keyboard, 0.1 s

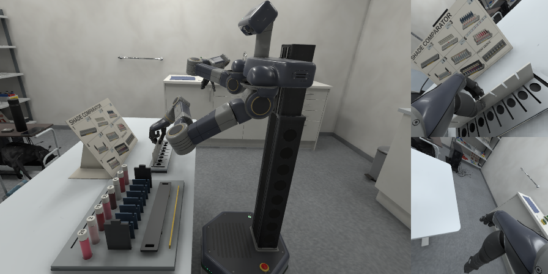R 30 284 1627, 0 100 0, -78 0 63, 96, tips 15 -12 123, 21 106 124, 4 106 125, -13 107 122, -28 104 102. L -229 462 1028, -3 100 -3, 100 3 0, 0, tips 15 -40 124, 24 -54 125, 6 -54 125, -10 -43 56, -22 -41 51. Base. Camera 550, 1 38 92, 100 -4 0

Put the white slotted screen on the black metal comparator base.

L> f1
